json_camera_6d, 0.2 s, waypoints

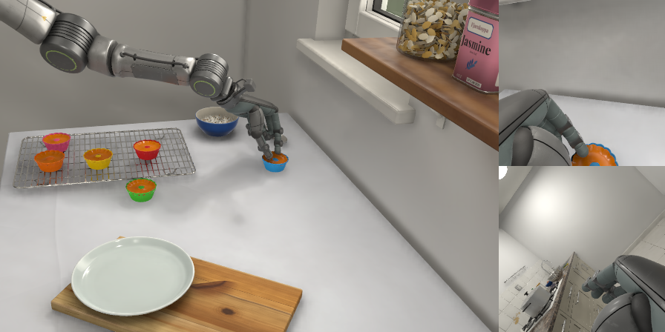R -648 159 262, 98 17 -5, -12 45 -88, 114, tips 18 -13 147, 25 124 148, 5 125 149, -15 125 145, -33 123 122. L 56 -38 1317, 29 93 21, -61 35 -71, 7, tips 18 -38 148, 18 -73 149, 8 -52 89, -12 -48 79, -25 -47 71. Camera 629, 5 -88 -47
{"right": {"position": [-0.648, 0.159, 0.262], "rotation": [0.124, -0.877, -0.465, -0.124, 0.451, -0.884], "gripper": 0.114, "thumb": [0.018, -0.013, 0.147], "index": [0.025, 0.124, 0.148], "middle": [0.005, 0.125, 0.149], "ring": [-0.015, 0.125, 0.145], "little": [-0.033, 0.123, 0.122]}, "left": {"position": [0.056, -0.038, 1.317], "rotation": [0.740, -0.079, -0.668, -0.608, 0.348, -0.714], "gripper": 0.007, "thumb": [0.018, -0.038, 0.148], "index": [0.018, -0.073, 0.149], "middle": [0.008, -0.052, 0.089], "ring": [-0.012, -0.048, 0.079], "little": [-0.025, -0.047, 0.071]}}

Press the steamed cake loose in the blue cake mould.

{"right": {"position": [-0.647, 0.159, 0.262], "rotation": [0.124, -0.877, -0.465, -0.124, 0.451, -0.884], "gripper": 0.114, "thumb": [0.018, -0.013, 0.147], "index": [0.025, 0.124, 0.148], "middle": [0.005, 0.125, 0.149], "ring": [-0.015, 0.125, 0.145], "little": [-0.033, 0.123, 0.122]}, "left": {"position": [0.052, -0.027, 1.325], "rotation": [0.737, -0.080, -0.671, -0.613, 0.341, -0.713], "gripper": 0.006, "thumb": [0.017, -0.038, 0.148], "index": [0.018, -0.072, 0.149], "middle": [0.007, -0.052, 0.088], "ring": [-0.012, -0.048, 0.079], "little": [-0.025, -0.047, 0.070]}}
